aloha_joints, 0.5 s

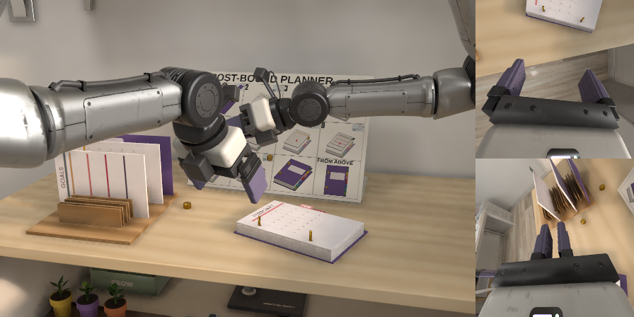R joints 4 38 -62 118 12 -17 36, 298 -12 944, 43 83 -36, 71 -56 -42, 13. L joints -44 27 -50 136 -21 -57 4, 59 45 926, 34 -40 -85, -77 -64 0, 94. Torso joints 593. Base. Camera -636 216 1184, 92 -25 -29, -26 -96 -1
[-0.768, 0.467, -0.878, 2.374, -0.373, -0.995, 0.067, 1.00, 0.076, 0.664, -1.085, 2.064, 0.212, -0.301, 0.632, 0.14, 0.593, 0.000, 0.000, 0.000]

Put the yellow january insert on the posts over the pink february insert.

[-0.767, 0.468, -0.878, 2.374, -0.372, -0.995, 0.066, 1.00, 0.324, 0.452, -1.227, 1.867, 0.110, -0.411, 0.498, 0.14, 0.593, 0.000, 0.000, 0.000]
